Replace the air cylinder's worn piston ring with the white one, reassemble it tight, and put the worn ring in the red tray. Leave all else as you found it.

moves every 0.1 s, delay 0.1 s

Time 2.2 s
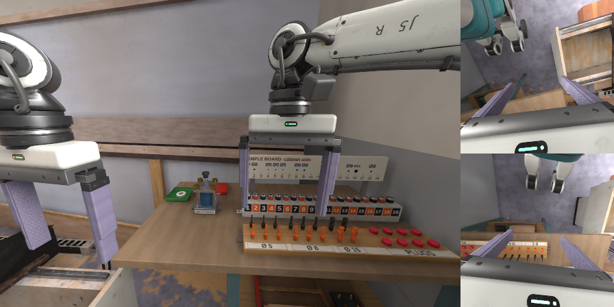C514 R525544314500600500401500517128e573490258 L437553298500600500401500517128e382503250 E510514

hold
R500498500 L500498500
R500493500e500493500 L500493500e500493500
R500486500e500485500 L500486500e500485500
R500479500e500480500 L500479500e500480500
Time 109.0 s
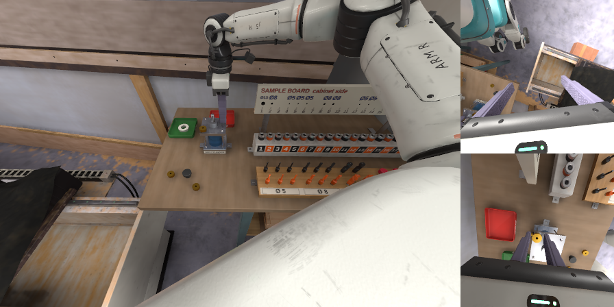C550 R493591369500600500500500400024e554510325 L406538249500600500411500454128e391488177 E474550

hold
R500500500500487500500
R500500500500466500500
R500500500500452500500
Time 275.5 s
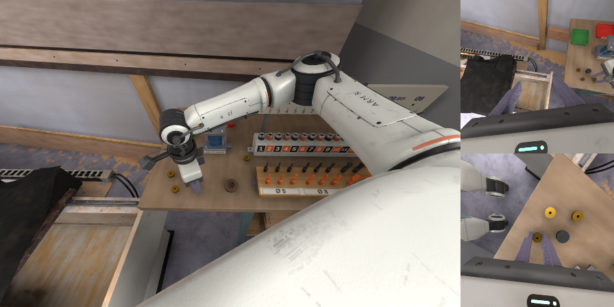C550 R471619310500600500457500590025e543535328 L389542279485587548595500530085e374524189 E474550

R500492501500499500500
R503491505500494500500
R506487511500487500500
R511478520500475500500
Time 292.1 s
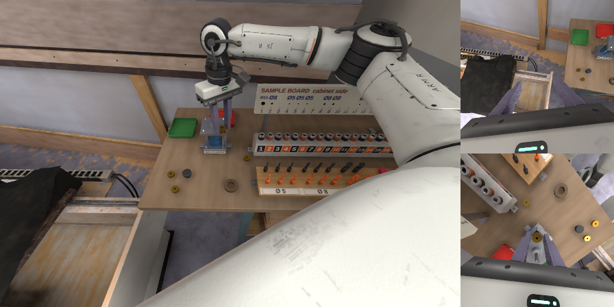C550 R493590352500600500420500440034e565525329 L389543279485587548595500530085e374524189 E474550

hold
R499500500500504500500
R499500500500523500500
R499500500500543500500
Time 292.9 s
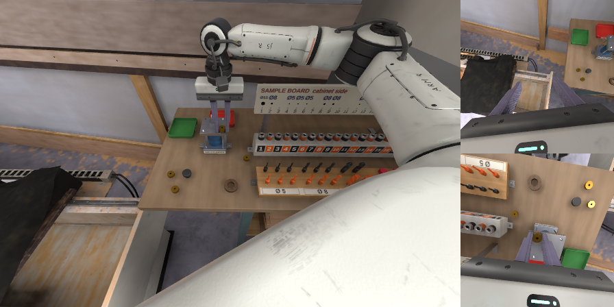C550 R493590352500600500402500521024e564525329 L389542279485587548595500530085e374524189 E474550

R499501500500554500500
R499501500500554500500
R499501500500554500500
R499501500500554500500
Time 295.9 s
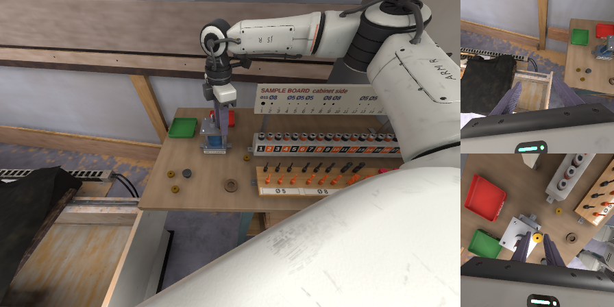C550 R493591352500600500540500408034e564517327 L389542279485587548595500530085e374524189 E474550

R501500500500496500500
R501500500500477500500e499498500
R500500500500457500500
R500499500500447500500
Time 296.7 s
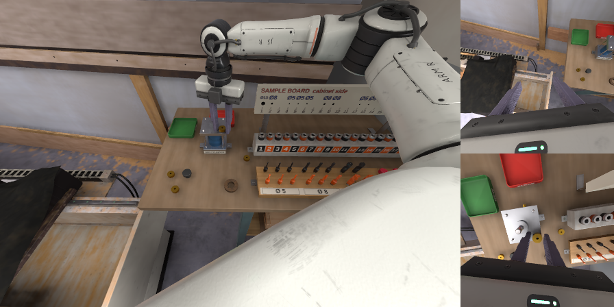C550 R493591351500600500600500490034e564520328 L389542279485587548595500530085e374524189 E474550

R500500500500446500500
R500500500500446500500e500501500
R500500500500446500500
R500499500500446500500
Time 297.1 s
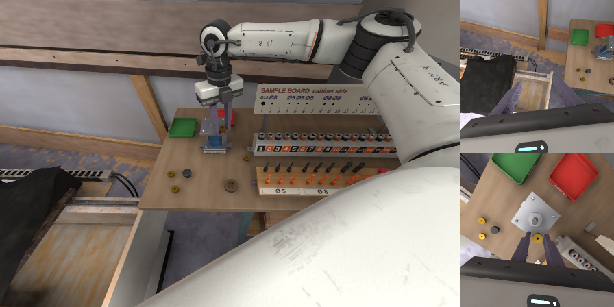C550 R493591352500600500575500566034e564521328 L389542279485587548595500530085e374524189 E474550

R500500500500446500500
R500500500500445500500
R500500500500445500500
R500500500500446500500e500499500
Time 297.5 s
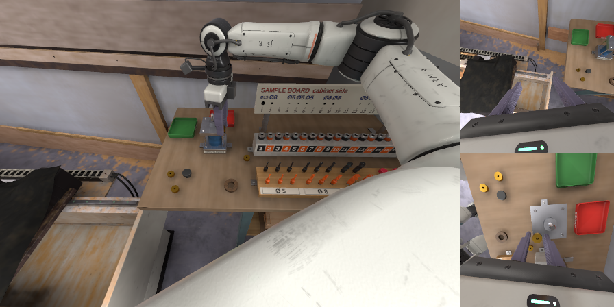C550 R493590352500600500502500600034e565523328 L389542279485587548595500530085e374524189 E474550

R500500500500446500500
R499500500500445500500
R500500500500445499500
R500500500500446499500
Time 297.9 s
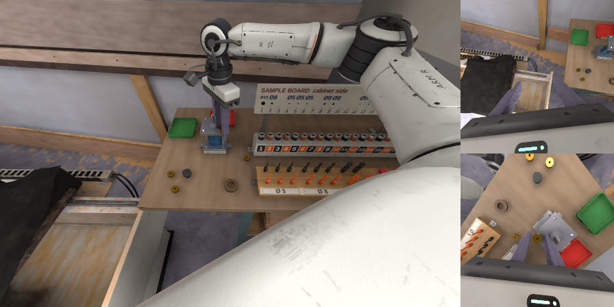C550 R493591352500600500428500569034e565523328 L389542279485587548595500530085e374524189 E474550

R500500500499446500500
R500500500499446500500
R500500500500446500500
R500500500500446500500e500499500
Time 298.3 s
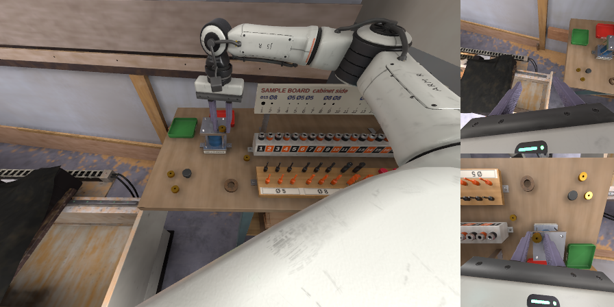C550 R493590352500600500400500495034e564525329 L389542279485587548595500530085e374524189 E474550

R501500500500449500500
R500499500500468500500
R500500500
hold
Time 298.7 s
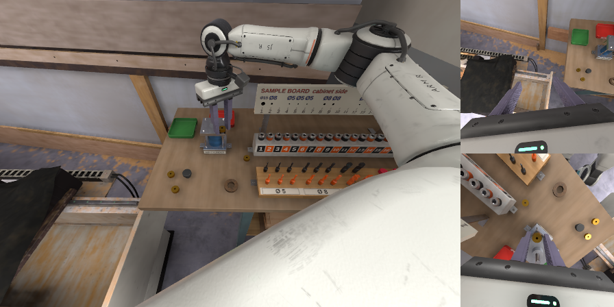C550 R493591351500600500420500440034e564525329 L389543279485587548595500530085e374525188 E474550

hold
hold
R500500500500500500466
hold
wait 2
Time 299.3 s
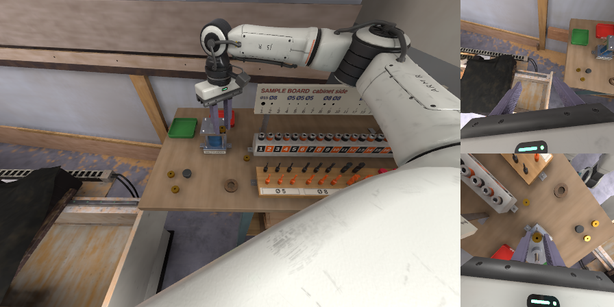C550 R493591352500600500420500440025e564525329 L389543279485587548595500530085e374524188 E474550

hold
hold
R499500500500504500500
R499500500500522500500
R499500500500543500500
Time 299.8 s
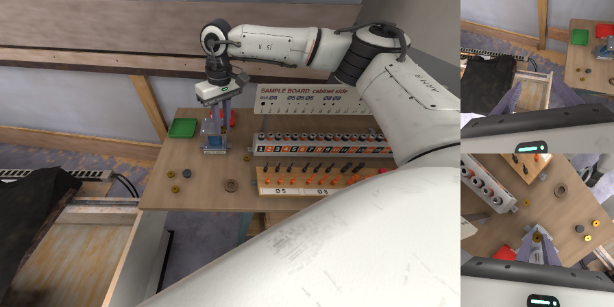C550 R493591352500600500416500446025e564525329 L389543279485587548595500530085e374524189 E474550

R499500500500553500500
R499500500501554500500
R499501500501554500500e501495499
R499501500500555500500
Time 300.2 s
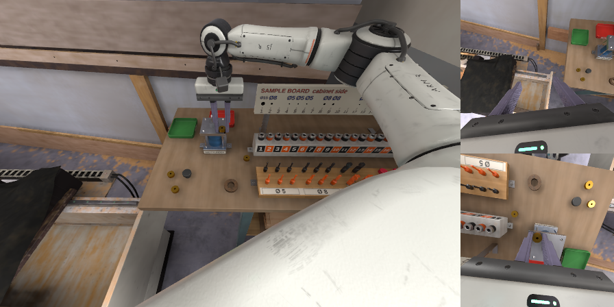C550 R493591352500600500402500520025e564524328 L389543279485587548595500530085e374525189 E474550

R499501500500555500500
R499501500500554500500
R499501500500554500500
R499501500500555500500
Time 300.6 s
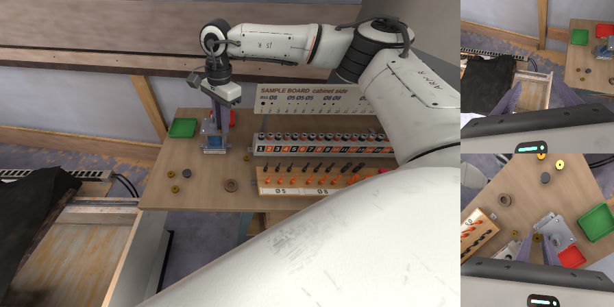C550 R493591352501600500448500586025e564523328 L389542279485587548595500530085e374524189 E474550

R499501500500555500500e500495499
R499501500501554500500
R499501500501554500500
R499501500501554500500
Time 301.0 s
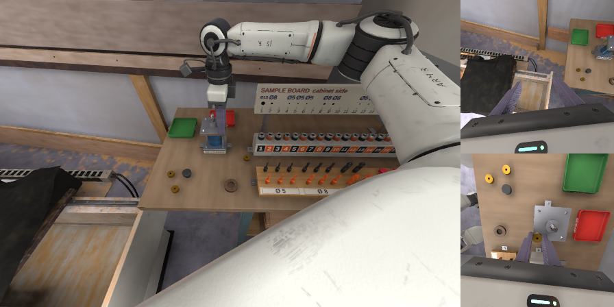C550 R493590352501600500528500596025e564521328 L389542279485587548595500530085e374524189 E474550

R499501500501554500500
R499501500501555500500
R499501500501555500500e500494499
R499502500501554500500
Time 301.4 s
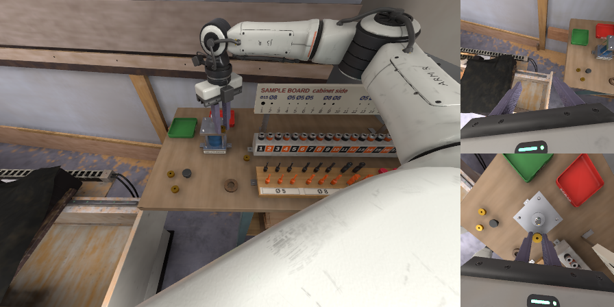C550 R493590352500600500590500545025e564520328 L389542279485587548595500530085e374524189 E474550

R499502500501554500500
R499502500500554500500
R499502500500555500500
R499502500500555500500
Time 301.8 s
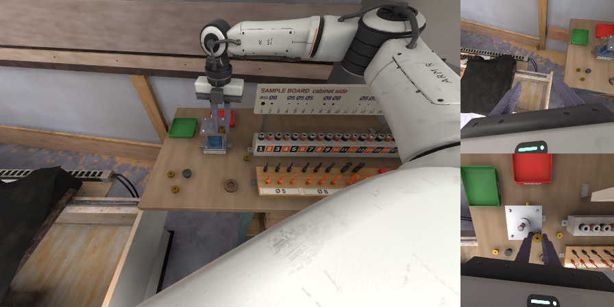C550 R493591352500600500594500465025e564519328 L389542279485587548595500530085e374524189 E474550

R499502500500554500500e498494499
R499502500500550500500
R499502500500532500500
hold
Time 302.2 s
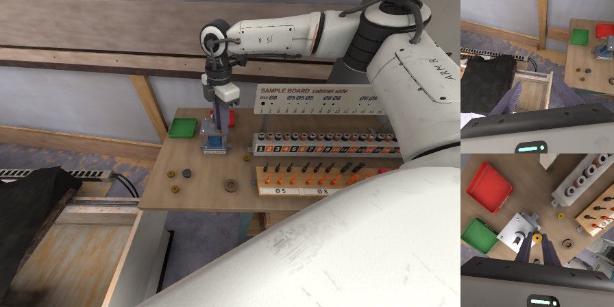C550 R493591352500600500542500409025e563517327 L389543279485587548595500530085e374524189 E474550

hold
hold
R499502500500500500510
hold
hold
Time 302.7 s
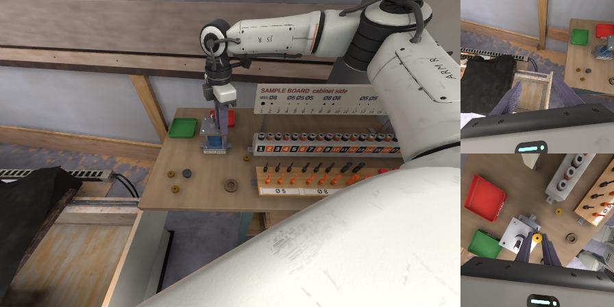C550 R493591352500600500540500408025e563517327 L389542279485587548595500530085e374524189 E474550

hold
hold
hold
R501500500500487500500
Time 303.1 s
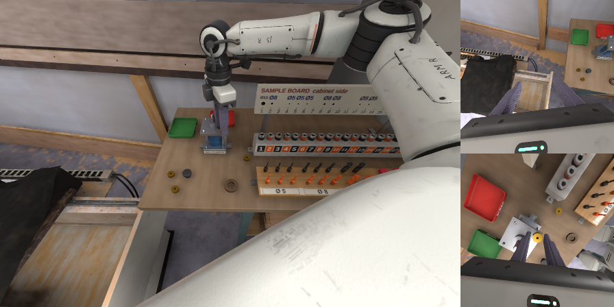C550 R493591352500600500540500408035e563517327 L389543279485587548595500530085e374524189 E474550

R501500500500465500500
R500500500500451500500
R500499500500446500500
R500500500500446500500
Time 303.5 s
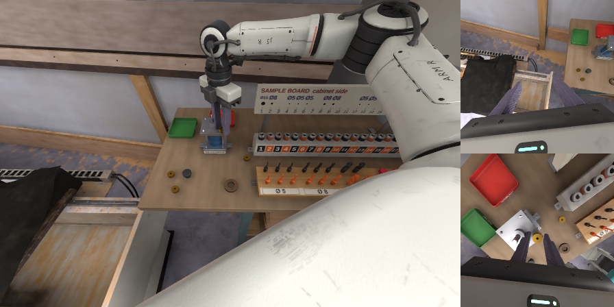C550 R493591352500600500582500442035e564519328 L389543279485587548595500530085e374524189 E474550

R500500500500446500500
R500500500500445500500e501501500
R500500500500445500500
R500500500500446500500
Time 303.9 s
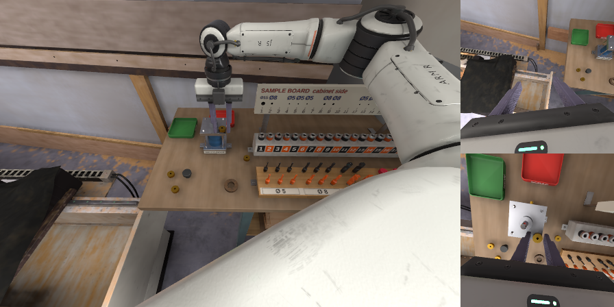C550 R493591352500600500598500521035e564520328 L389543279485587548595500530085e374524189 E474550

R500500500499446500500
R500500500500446500500
R500499500500446500500
R500500500500446500500
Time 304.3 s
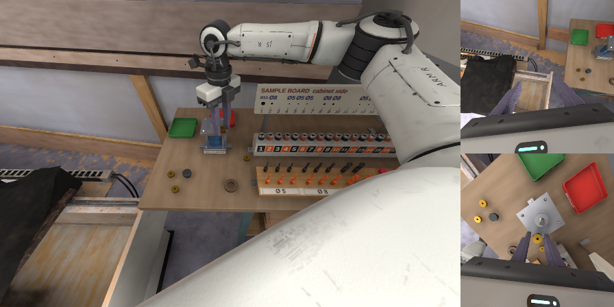C550 R493591351500600500552500586035e564522328 L389543279485587548595500530085e374524189 E474550

R500500500500445500500e500500500
R500500500500445500500
R500499500500446500500
R500500500499446500500
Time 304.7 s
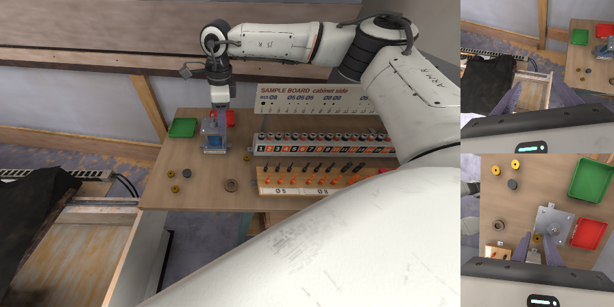C550 R493591351500600500472500596035e565523328 L389542279485587548595500530085e374524189 E474550

R500500500499445499500
R500500500500445500500
R500500500500446500500
R500500500500446500500e500499500
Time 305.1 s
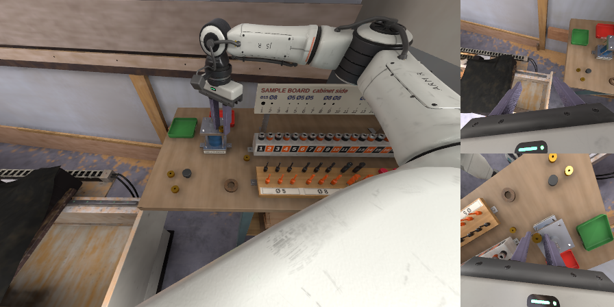C550 R493591352500600500410500544035e565525329 L389542279485587548595500530085e374524189 E474550

R499500500500446500500
R500500500500446500500
R500500500500445500500
R500499500500458500500
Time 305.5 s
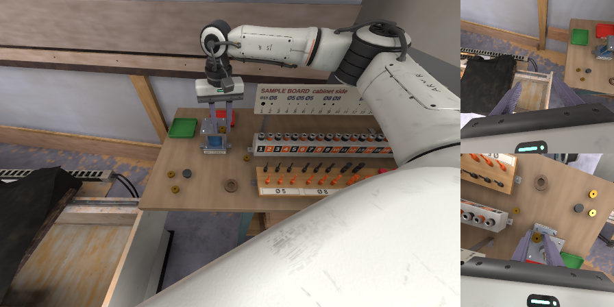C550 R493591352500600500406500465035e565526329 L389543279485587548595500530085e374525188 E474550

R501500500500480499500
hold
hold
hold
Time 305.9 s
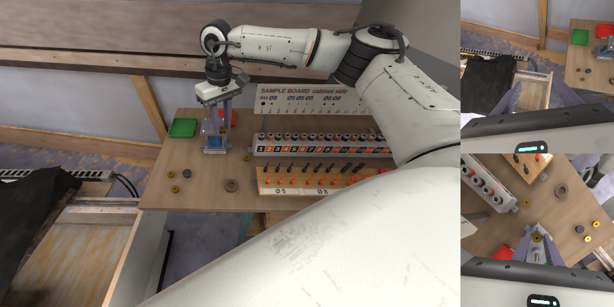C550 R493591352501600500420500440035e564526329 L389543279485587548595500530085e374525188 E474550

R500500500500500500465
hold
hold
hold
hold
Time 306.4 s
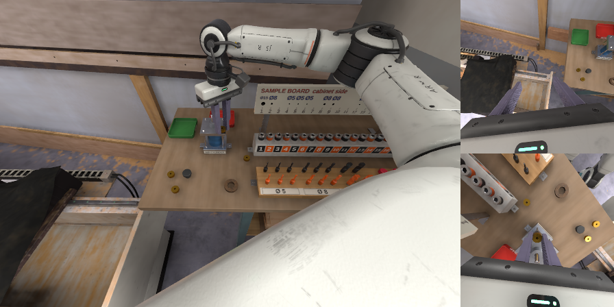C550 R493591352501600500420501440023e564526329 L389543279485587548595500530085e374525188 E474550

hold
R499500500500512501500
R499500500500534501500
R499500500500549500500e501496499
R499500500500554500500
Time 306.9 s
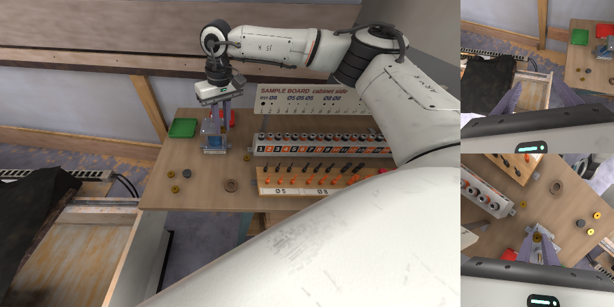C550 R493591352500600500405500470023e564525329 L389543279485587548595500530085e374525189 E474550

R499501500500555500500
R499501500500555500500
R499501500501554500500
R499501500501554500500e501495499
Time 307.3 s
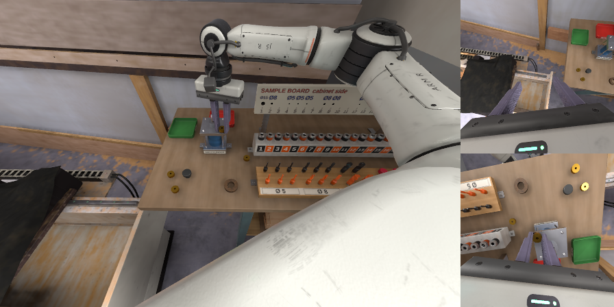C550 R493591352500600500413501550023e564524329 L389542279485587548595500530085e374524189 E474550

R499501500500554500500
R499501500500555500500
R499501500501555500500
R499501500501554500500
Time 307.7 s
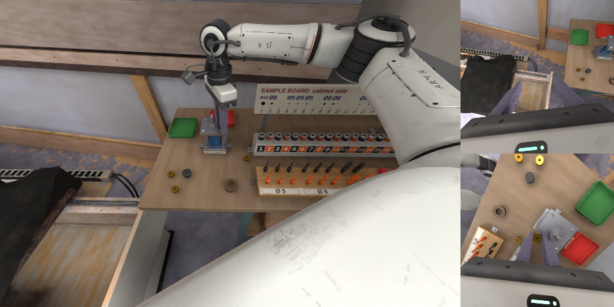C550 R493591352501600500477500597023e564523328 L389542279485587548595500530085e374524189 E474550

R499501500501554500500
R499501500501554501500e501494499
R499501500501554501500
R499501500500555500500
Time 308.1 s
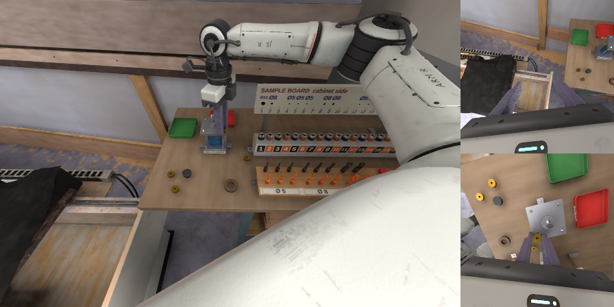C550 R493591352500600500555500583023e564521328 L389542279485587548595500530085e374524189 E474550

R499501500500555500500
R499502500501554500500
R499502500501554500500
R499502500500555500500
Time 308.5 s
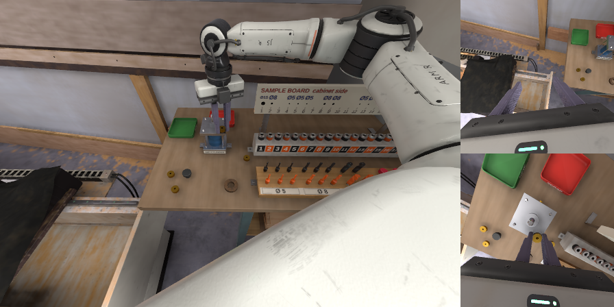C550 R493591352500600500599500516023e564520328 L389542279485587548595500530085e374524189 E474550

R499502500500555500500e499495499
R499502500500554500500
R499502500500554500500
R499502500500555500500
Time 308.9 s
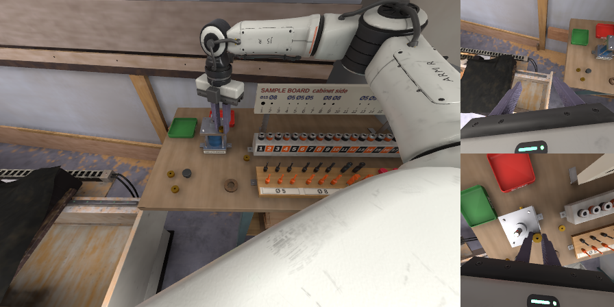C550 R493591352500600500579500438023e564518328 L389542279485587548595500530085e374524189 E474550

R499502500500542500500
R499502500500520500500
hold
hold
